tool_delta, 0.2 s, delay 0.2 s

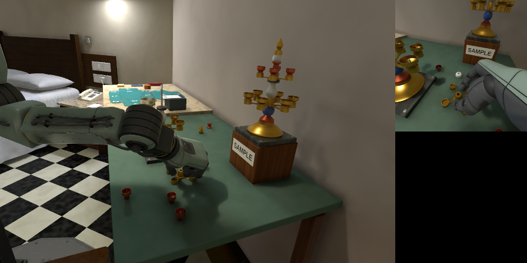R -28 339 553, -18 86 47, 94 0 35, 15, tips 19 32 149, 21 79 150, 8 53 89, -13 49 79. Base. Camera 366, 2 37 93, 100 -5 0

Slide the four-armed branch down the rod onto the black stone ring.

R498500508500500499490t500507500i501492500m500500500r500500500 B500500500
